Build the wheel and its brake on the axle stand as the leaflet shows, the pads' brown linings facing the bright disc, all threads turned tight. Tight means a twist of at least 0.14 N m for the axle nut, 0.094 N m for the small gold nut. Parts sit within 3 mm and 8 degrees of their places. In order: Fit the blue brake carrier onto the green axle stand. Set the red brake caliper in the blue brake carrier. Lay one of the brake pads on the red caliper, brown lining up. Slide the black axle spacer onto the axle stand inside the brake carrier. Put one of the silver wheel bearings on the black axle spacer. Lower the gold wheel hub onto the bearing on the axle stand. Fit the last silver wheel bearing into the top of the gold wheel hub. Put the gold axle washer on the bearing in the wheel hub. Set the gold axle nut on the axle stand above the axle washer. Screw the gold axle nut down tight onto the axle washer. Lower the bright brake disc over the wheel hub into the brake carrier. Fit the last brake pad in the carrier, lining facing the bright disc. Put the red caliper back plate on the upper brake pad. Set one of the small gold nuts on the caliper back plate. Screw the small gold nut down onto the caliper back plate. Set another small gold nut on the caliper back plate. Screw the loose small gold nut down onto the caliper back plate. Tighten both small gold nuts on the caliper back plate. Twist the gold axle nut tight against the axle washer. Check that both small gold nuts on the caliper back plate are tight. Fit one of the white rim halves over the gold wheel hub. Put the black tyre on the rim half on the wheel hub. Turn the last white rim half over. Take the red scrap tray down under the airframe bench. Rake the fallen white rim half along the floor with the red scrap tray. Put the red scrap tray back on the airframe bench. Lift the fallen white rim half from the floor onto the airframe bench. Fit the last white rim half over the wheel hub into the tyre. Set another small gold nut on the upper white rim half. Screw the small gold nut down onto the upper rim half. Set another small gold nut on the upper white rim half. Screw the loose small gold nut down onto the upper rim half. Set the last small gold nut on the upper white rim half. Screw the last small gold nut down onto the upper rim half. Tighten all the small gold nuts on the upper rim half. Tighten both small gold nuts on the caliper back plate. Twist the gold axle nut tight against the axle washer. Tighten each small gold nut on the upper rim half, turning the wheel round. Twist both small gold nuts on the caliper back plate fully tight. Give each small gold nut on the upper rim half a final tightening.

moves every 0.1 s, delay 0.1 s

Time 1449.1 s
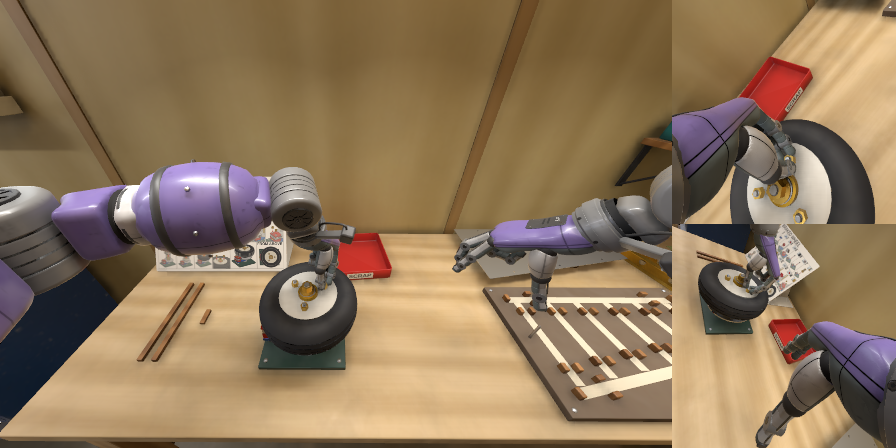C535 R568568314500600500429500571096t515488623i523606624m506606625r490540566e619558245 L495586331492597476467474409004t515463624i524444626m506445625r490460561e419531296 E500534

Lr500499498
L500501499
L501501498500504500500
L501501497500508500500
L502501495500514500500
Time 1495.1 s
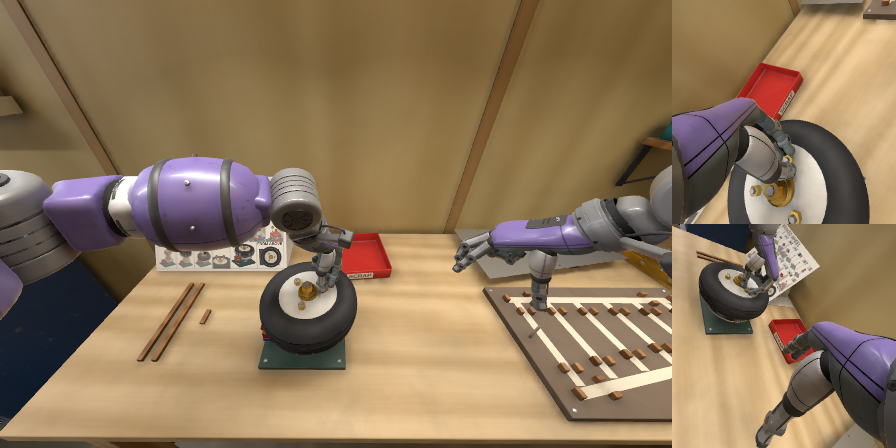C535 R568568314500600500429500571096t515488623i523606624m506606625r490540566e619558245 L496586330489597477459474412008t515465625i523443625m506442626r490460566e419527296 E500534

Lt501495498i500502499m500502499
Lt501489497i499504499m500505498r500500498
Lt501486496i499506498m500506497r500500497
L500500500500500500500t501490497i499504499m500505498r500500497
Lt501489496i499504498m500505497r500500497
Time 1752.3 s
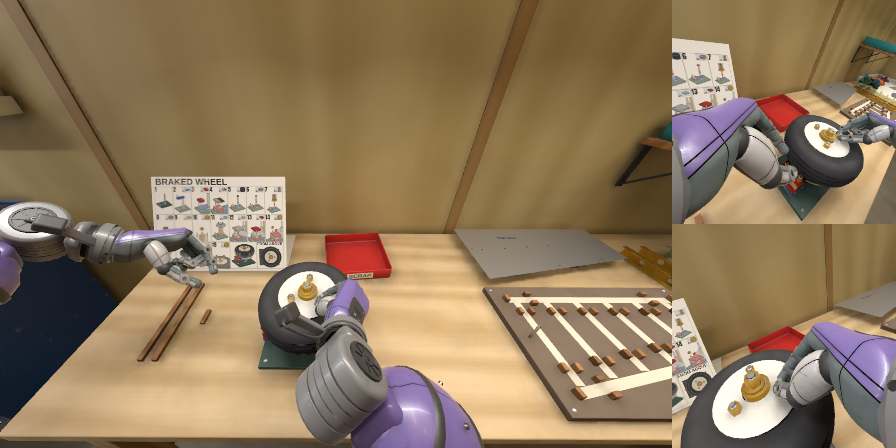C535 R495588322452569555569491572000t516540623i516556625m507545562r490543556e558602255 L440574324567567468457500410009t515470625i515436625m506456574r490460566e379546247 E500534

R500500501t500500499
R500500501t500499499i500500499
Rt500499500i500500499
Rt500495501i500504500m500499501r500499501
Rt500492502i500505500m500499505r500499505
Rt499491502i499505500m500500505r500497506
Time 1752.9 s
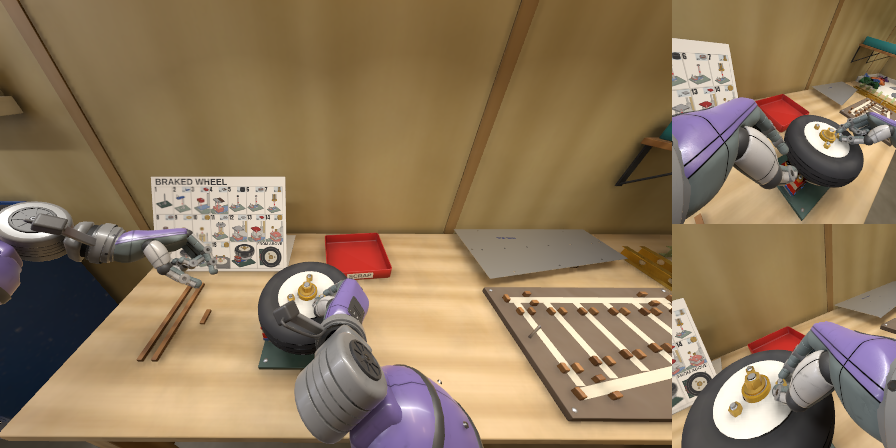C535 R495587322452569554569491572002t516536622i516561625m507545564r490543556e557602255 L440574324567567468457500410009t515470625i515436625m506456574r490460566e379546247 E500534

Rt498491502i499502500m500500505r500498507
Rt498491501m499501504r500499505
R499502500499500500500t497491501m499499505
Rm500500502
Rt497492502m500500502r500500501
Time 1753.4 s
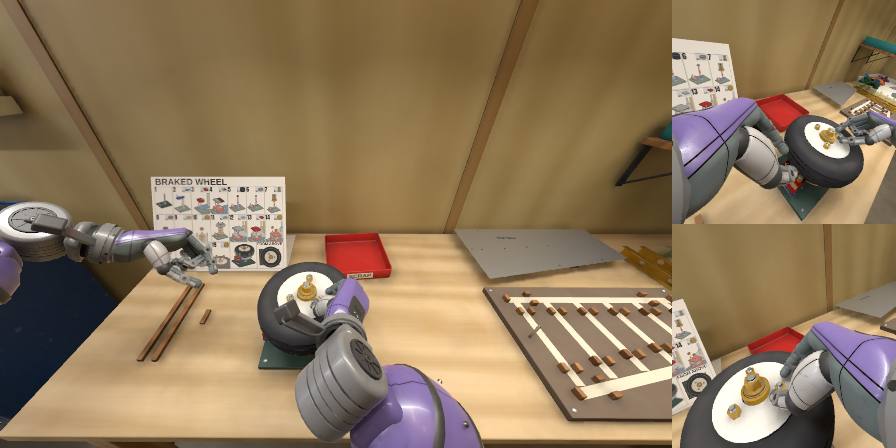C535 R495587322452569554569491572010t516530624i515566625m506544572r490540565e557602255 L440574324567567468457500410009t515470625i515436625m506456574r490460566e379546247 E500534

Rm500500502
hold
R499502500t496495501
hold
hold
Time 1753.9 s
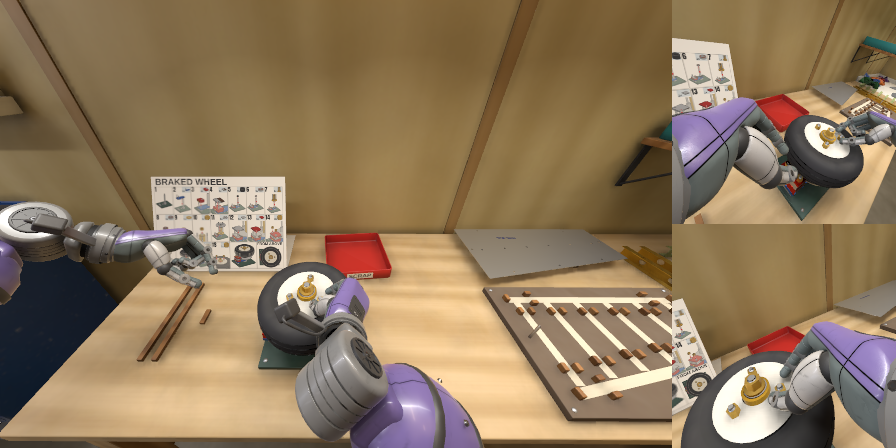C535 R495587322452569554569492572013t516527625i515565625m506544574r490540566e557602255 L440574324567567468457500410009t515470625i515436625m506456574r490460566e379546247 E500534

hold
Rt496498500
hold
Rt496500499
hold
Rt496500500
R500500500500497499500
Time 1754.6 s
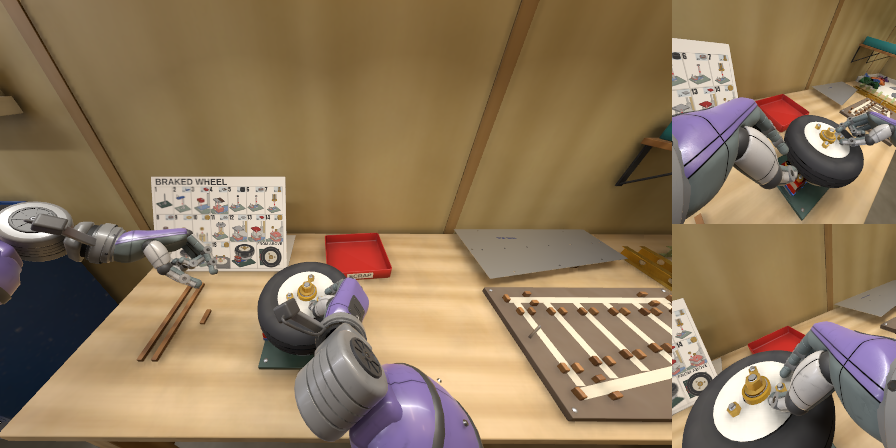C535 R495587322452569554569492572013t516526624i515565625m506544574r490540566e557602255 L440574324567567468457500410009t515470625i515436625m506456574r490460566e379546247 E500534

R500499499500494499500t496501500
R500499499500491500500e517497503
R500500499500489500500
R500500499500492500500t496500500
hold
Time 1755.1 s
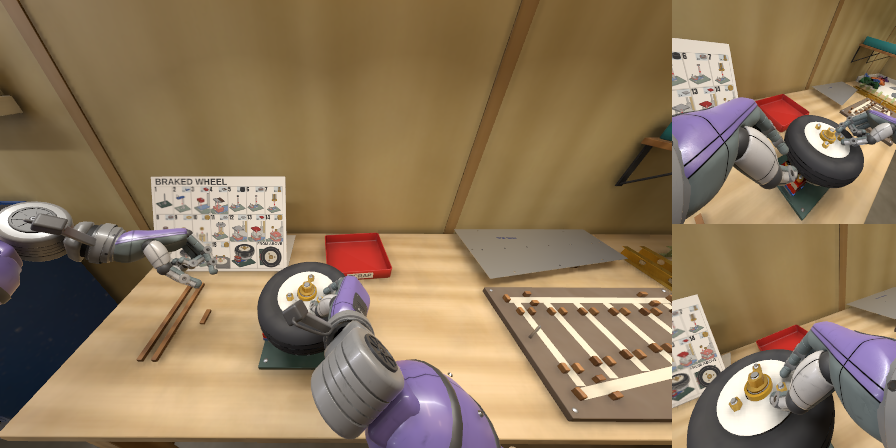C535 R495587321446569548560492579011t515528624i515565625m506544574r490540566e562600256 L440574324567567468457500410009t515470625i515436625m506456574r490460566e379546247 E500534

R500500500500499500500
Rt498499500
hold
R500501500
R500503500
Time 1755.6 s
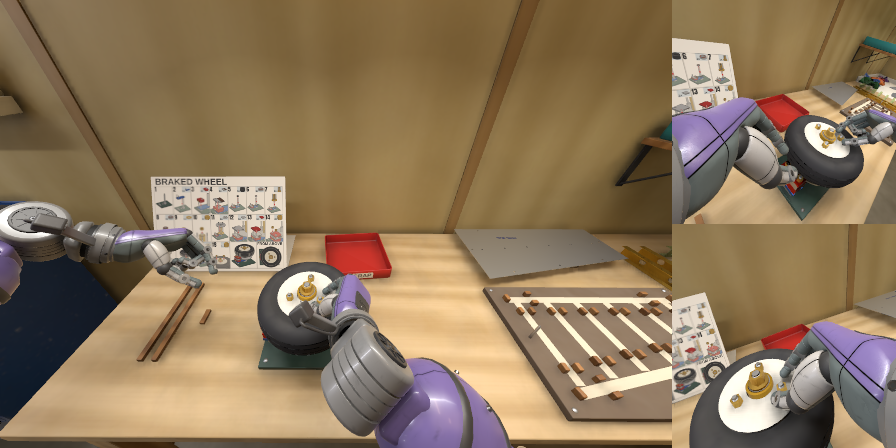C535 R495586321445569546557492581011t514529624i515565625m506544574r490540566e564600256 L440573324567567468457500410009t515470625i515436625m506456574r490460566e379546247 E500534

R500505501t499499500
R500506501
R500507501t498498500
hold
hold
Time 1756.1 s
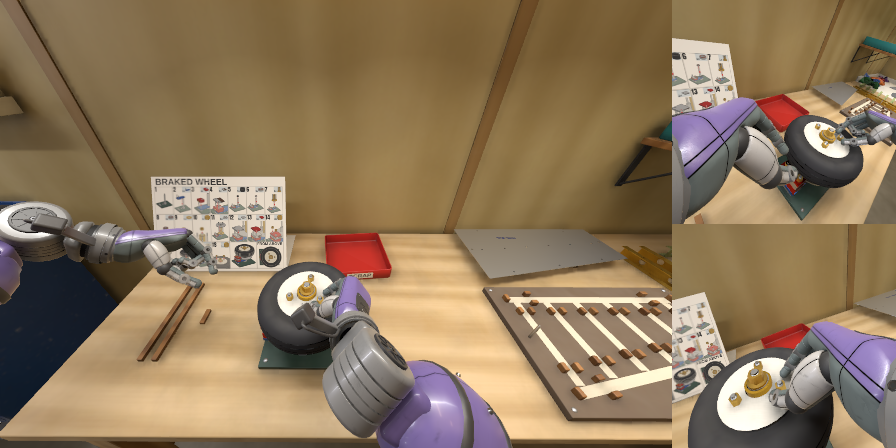C535 R495587321444569546557492581010t518530624i515565625m506544574r490540566e564600255 L440573324567567468457500410009t515470625i515436625m506456574r490460566e379546247 E500534

Rt494497500
hold
Rt493497500
hold
Rt492496501
hold
Rt491496501
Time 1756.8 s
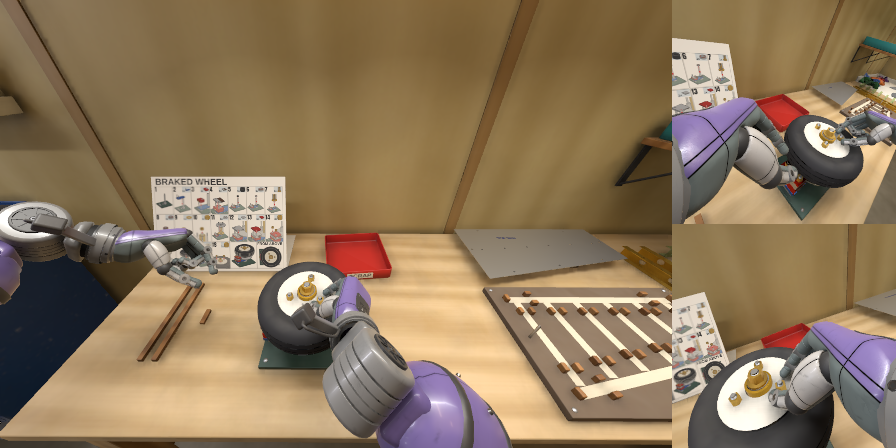C535 R495587321444569546557492581010t517529624i515565625m506544574r490540566e564601255 L440573324567567468457500410009t515470625i515436625m506456574r490460566e379546247 E500534

hold
Rt490496500
hold
Rt494501500i500498500
Rt497504500i500496500
Rt498504500
R500505502t497505500i500496500
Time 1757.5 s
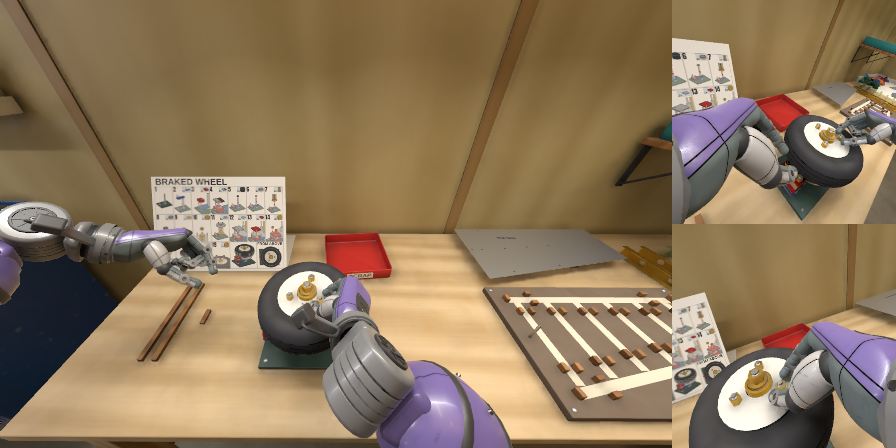C535 R495587321444569546557492581009t517530625i515563625m506544574r490540566e564601255 L440573324567567468457500410009t515470625i515436625m506456574r490460566e379546247 E500534

Rt497505500i501496500
Rt496504500i500496500
Rt496500499i501495500
Rt496505498i500496499m500500499
Rt497511496i502491496m500500497r500500497
Rt497516495i502488495
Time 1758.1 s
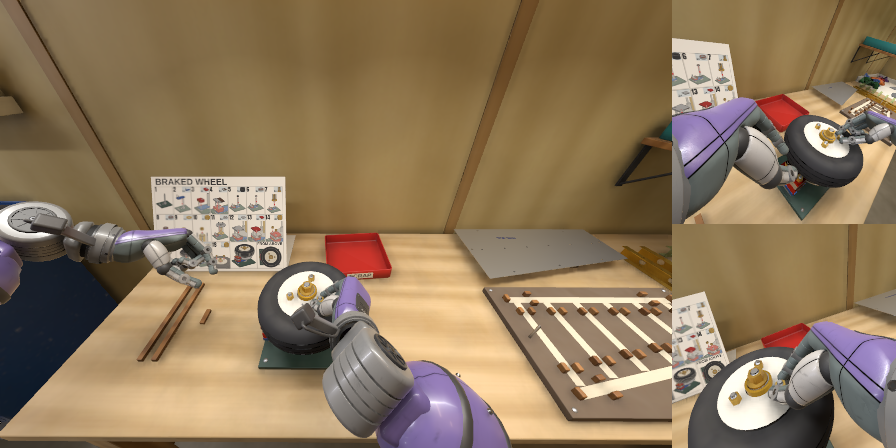C535 R495588321444569546557492581003t519533625i516558626m506544574r490540566e564601255 L440573324567567468457500410009t515470625i515436625m506456574r490460566e379546247 E500534

Rm500500497r500500497
Rm500500497r500500497
Rm500500497
Rm500500497r500500497
hold
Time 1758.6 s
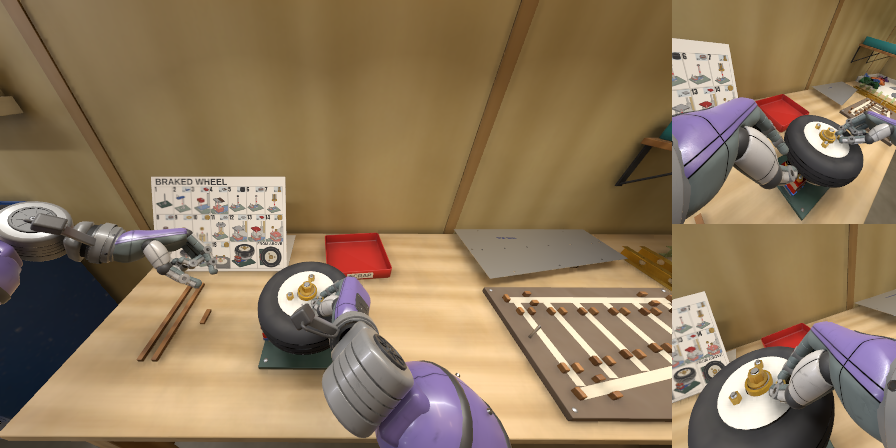C535 R495588321444569546557492582001t519535624i516558625m506544569r490540561e564601255 L440573324567567468457500410009t515470625i515436625m506456574r490460566e379546247 E500534

Rm500500497r500501497
Rt498517494i503485494m500500497
R500503501500502499500t499525489i505477489m500500497r500501498
R500503501500504499500t499527488i505475488m500500497r500501498
R500503501500506499500i504478489m500501498
R500502501500507500500r500501499
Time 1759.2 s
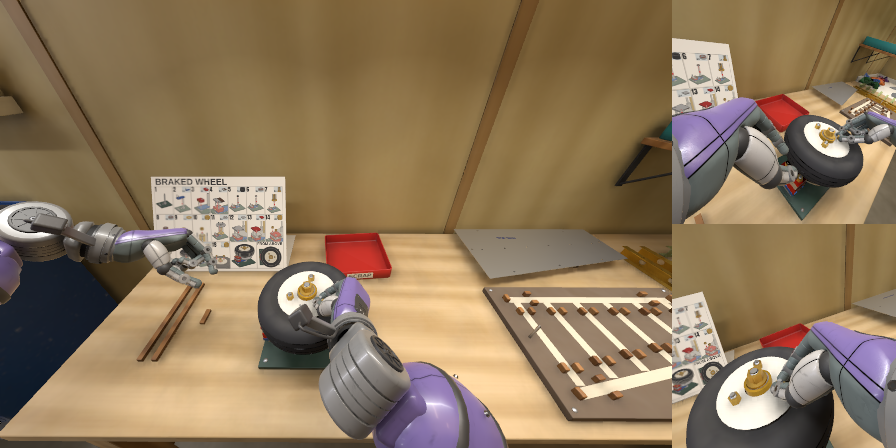C535 R495588321446569548559491580000t519539623i516554624m507544564r490542557e563601255 L440573324567567468457500410009t515470625i515436625m506456574r490460566e379546247 E500534

R499502501500508500500
R499503502499509500500
R499503502499509500500i503478489
R499502502500510499500m500500499
R499502502500511499500e484500503
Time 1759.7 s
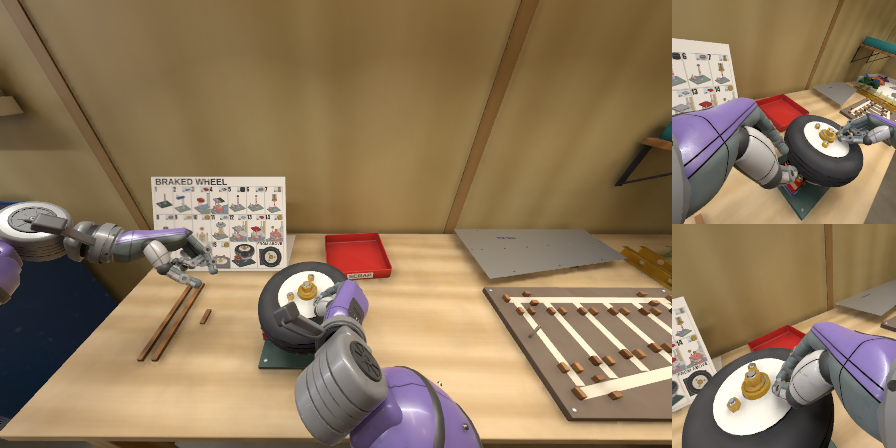C535 R495588321452569554570492571000t517540623i517555624m507545563r490543556e557602254 L440573324567567468457500410009t515470625i515436625m506456574r490460566e379546247 E500534

R499503502500511500500
R500503502500507500500
hold
hold
hold
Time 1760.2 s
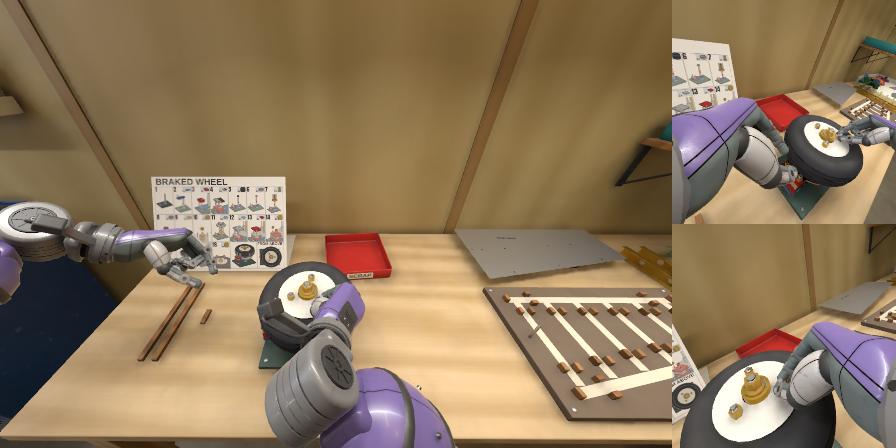C535 R495588322460569561578491562000t516540622i516555624m507545563r490543556e551602255 L440574324567567468457500410009t515470625i515436625m506456574r490460566e380546247 E500534

R501501502t502517493i503482492
R501499502t501506498i501494498
Rt500499500i499501500
Ri497503500
R500502501t501498500i499503500
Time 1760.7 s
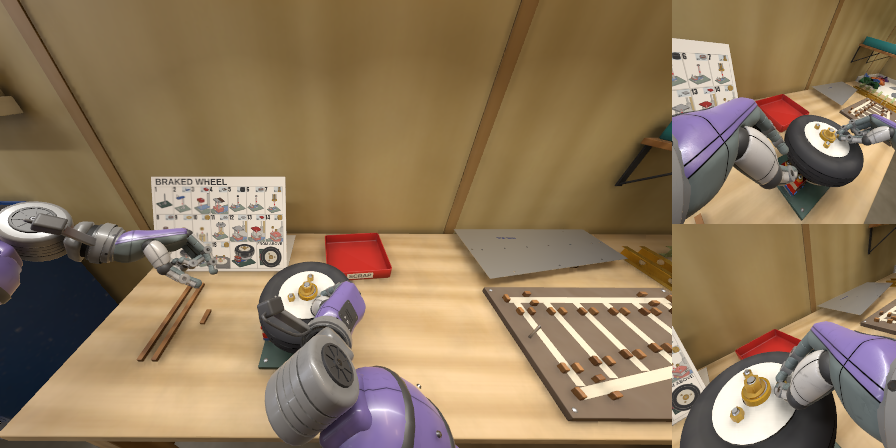C535 R495587322460569561578491561000t514539623i518555624m507545562r490543556e550602255 L440573324567567468457500410009t515470625i515436625m506456574r490460566e379546247 E500534

Rt500498500i499503500
Rt500494500i499506500m500499502r500499502
Rt499491501i499507500m500500502r500499505
Rt499491502i499505501m500498507r500499505
Rt499491502m500497506r500499506
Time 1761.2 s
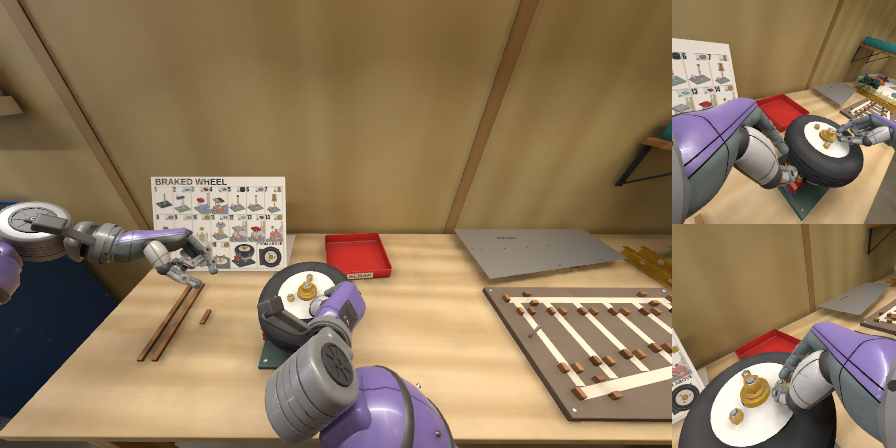C535 R495587322461569561579491561004t516535622i516563624m507545564r490542558e550602255 L440574324567567468457500410009t515470625i515436625m506456574r490460566e379546247 E500534

Rt499490503m500500505r500499505
R499500500500496500500t498489503m499501504r500499504
R499499501500491500500m499501504
R500500502499486500500t497491501m500500502
R501500502499484500500m500500502
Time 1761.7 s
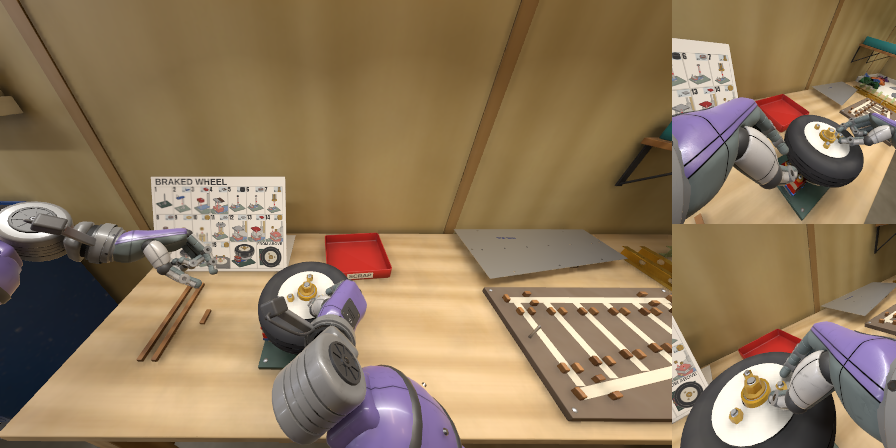C535 R495587322457569558575491565013t516527625i515565626m506544572r490540565e553602255 L440574324567567468457500410009t515470625i515436625m506456574r490460566e379546247 E500534

R501501501500483500500t497496500e529496502
R500501500501485500500t497498500
R501501500500490500500t497500500
Rt496500500
R500500500t496501500
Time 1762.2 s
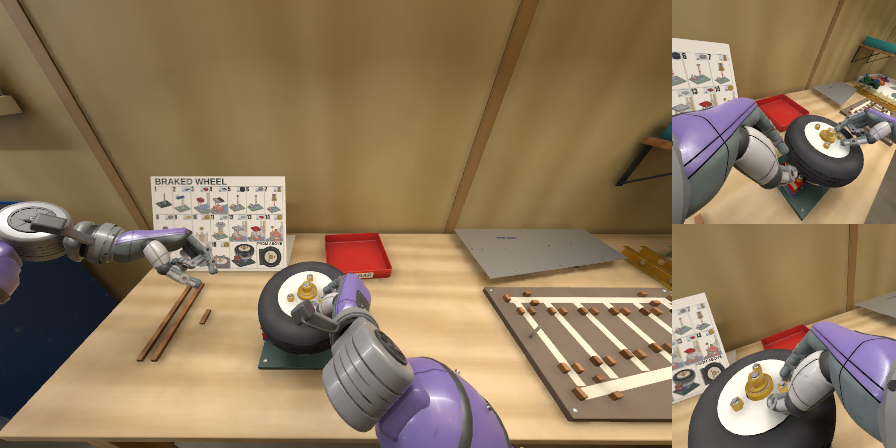C535 R495587322444569546556492582016t517524625i515565625m506543574r490540566e564600255 L440573324567567468457500410009t515470625i515436625m506456574r490460566e379546247 E500534

Rt495502500
R500501501t495502500
R501504501t496503499
R502506501t496503499
R502507501t496503499
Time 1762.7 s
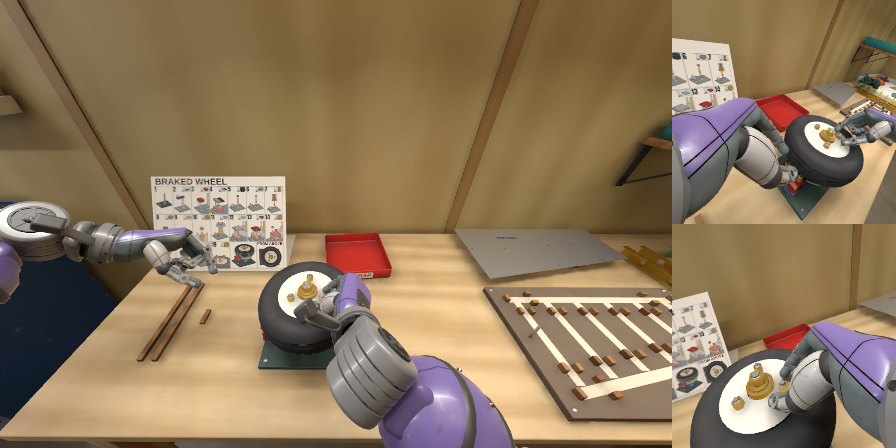C535 R495587322443569545556492583014t516525625i515565625m506543574r490540566e565600256 L440573324567567468457500410009t515470625i515436625m506456574r490460566e379546247 E500534

Rt494503499
Rt493503499
hold
Rt492502499
hold
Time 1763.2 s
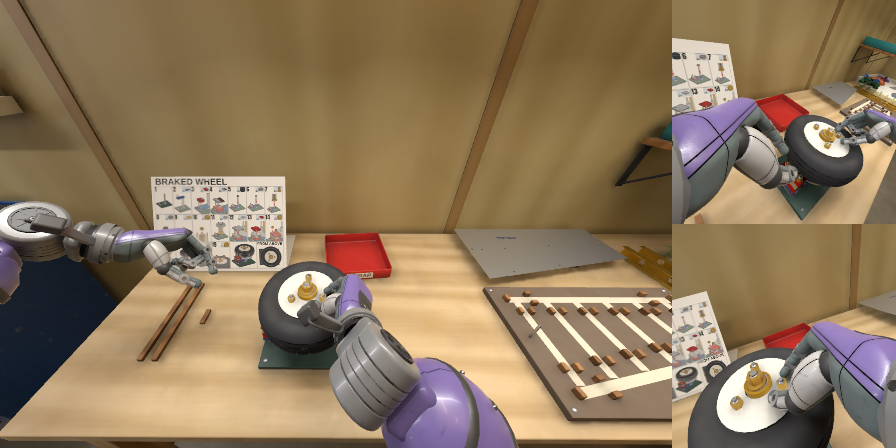C535 R495587322443569545556492583011t518528624i515565625m506543574r490540566e566600255 L440573324567567468457500410009t515470625i515436625m506456574r490460566e379546247 E500534

Rt491502499
hold
Rt491501500
Rt491500500
Rt491499500
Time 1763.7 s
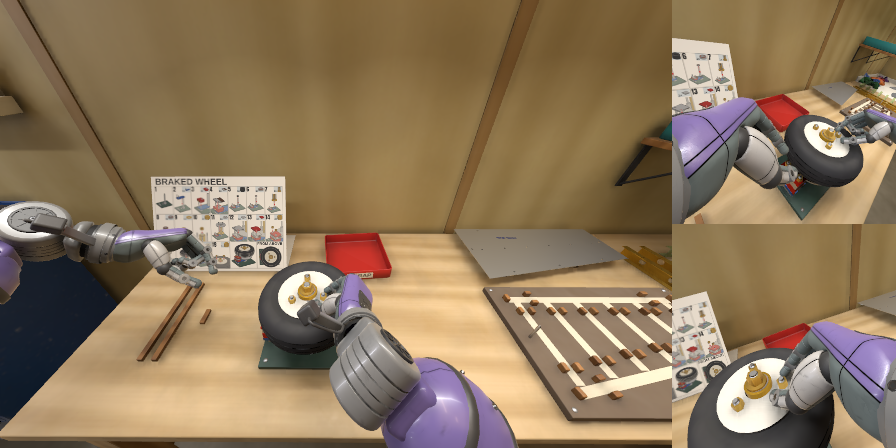C535 R495587322443569545556492583010t516530624i515566626m506543574r490540566e566600255 L440573324567567468457500410009t515470625i515436625m506456574r490460566e379546247 E500534

Rt490499500
Rt490498500
hold
Rt496503500
Rt498504500
Rt499504500
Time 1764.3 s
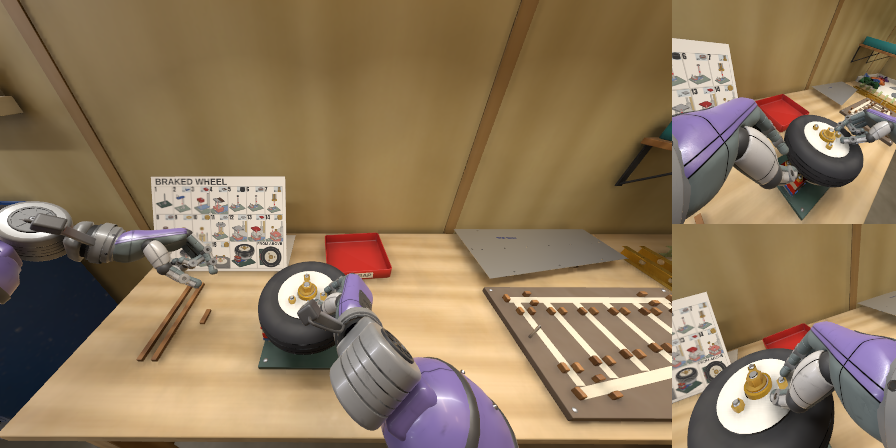C535 R495587322443569545556492583009t516531624i515566626m506543574r490540566e565600255 L440573324567567468457500410009t515470625i515436625m506456574r490460566e379546247 E500534

Rt498504500
Rt497504500
Rt496504500
Rt496504500
Rt496505500
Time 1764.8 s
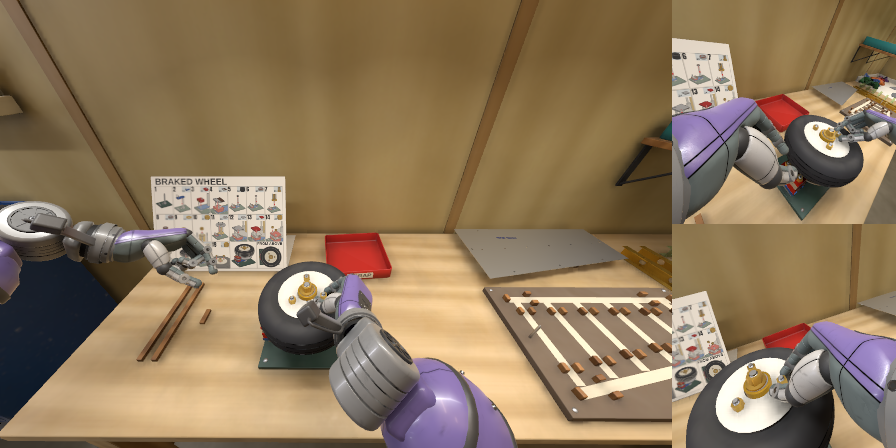C535 R495587322443569545556492583003t519537625i515567626m506544574r490540566e566600255 L440573324567567468457500410009t515470625i515436625m506456574r490460566e379546247 E500534

Rt496505500
Rt496502499i500496499
Rt496506497i501491498m500500498r500500499
Rt497511495i502485496m500500497r500500497
Rt498513495i502485496m500500497
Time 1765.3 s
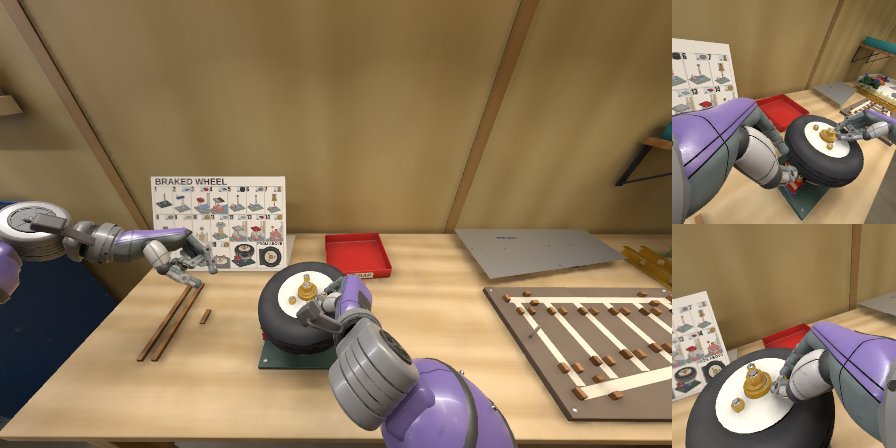C535 R495588322443569545556492583000t519541624i515565625m506544573r490540565e566600255 L440573324567567468457500410009t515470625i515436625m506456574r490460566e379546247 E500534

Rm500500497r500500497
Rm500500497r500500497
Rm500500497
Rm500500497r500501497
R500503500500501499500t499518492i503480493m500500497
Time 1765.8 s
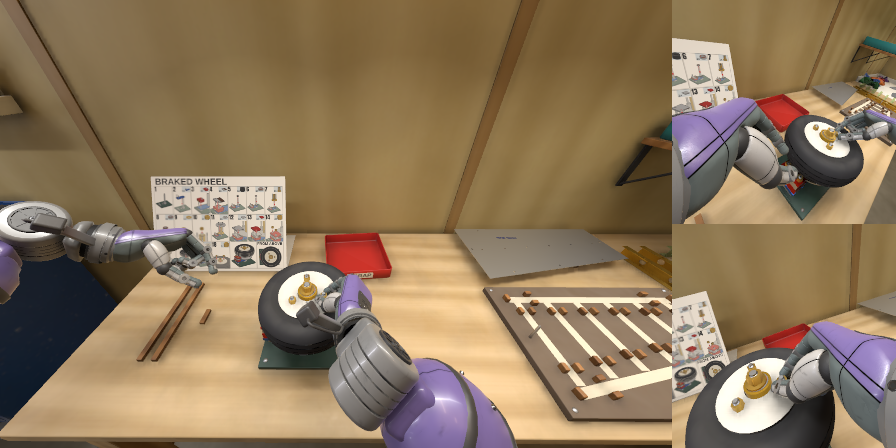C535 R495588322443569545556491583000t519541624i515565625m506544568r490540560e566600255 L440573324567567468457500410009t515470625i515436625m506456574r490460566e379546247 E500534

R500503500500503499500t501527486i505471488m500500497r500501498
R499503500499505500500t501527486i505471487m500500497r500501498
R499502500499506500500r500501498
R499502500499507500500t495517491i504476489m500501498
R500503499499508499500t495516491i502481491r500501499
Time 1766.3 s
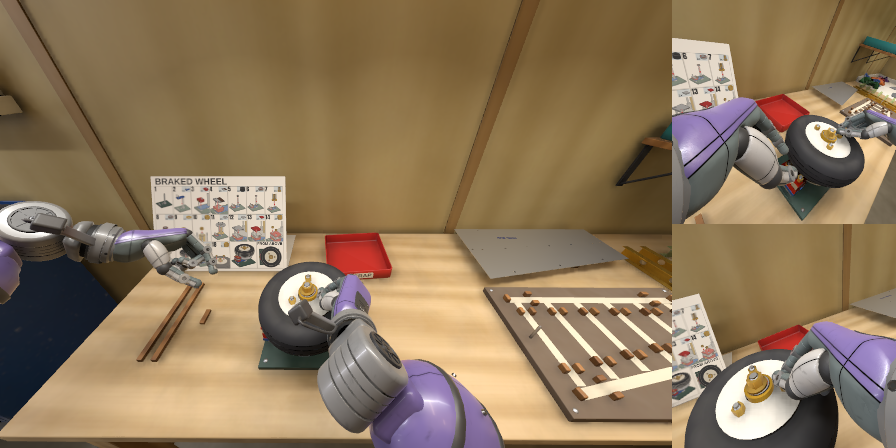C535 R495587322447569549561491579000t524553619i518554622m506544564r490542557e563601254 L440573324567567468457500410009t515470625i515436625m506456574r490460566e380546247 E500534

R500505499499509499500
R500505499499509500500t490488505i497508503m500499505r500499504
R499505500499510500500t489491505i497505503m500499511r500497510e486501500
R499505500499511499500i498503502m500499510e484500502
R500506501499510499500i499501502
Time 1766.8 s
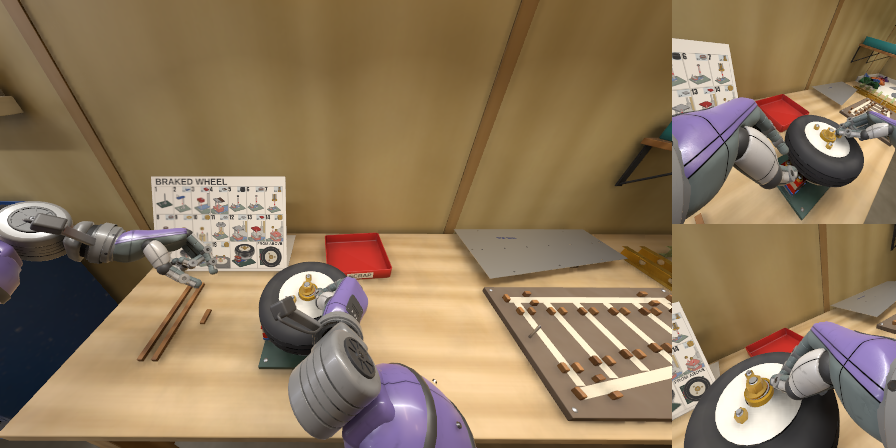C535 R495587323455568557573491568000t522545624i517555624m506543571r490540563e555602255 L440573324567567468457500410009t515470625i515436625m506456574r490460566e380546247 E500534

Rt495498500i499501502
Rt496503499i499502501
R500507501498501500500t497515494i501491496m500500498r500501498
Rt499526487i503481489m500500497r500500497
R501507500t500529485i505476487m500500497r500500497
